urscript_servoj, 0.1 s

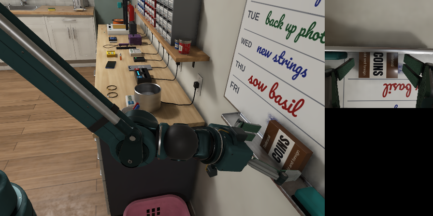R joints 62 12 136 46 25 -49, 521 -731 264, 69 -66 -30, 69 73 0, 158. Torso joints 21. Camera -28 -674 676, 73 42 -54, 52 -85 5
servoj([1.0855, 0.2089, 2.3775, 0.8022, 0.4413, -0.8522])
rq_move(10)
set_torso([0.021])

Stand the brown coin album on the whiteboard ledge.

servoj([1.1111, 0.1298, 2.3668, 0.8379, 0.4600, -0.8919])
rq_move(2)
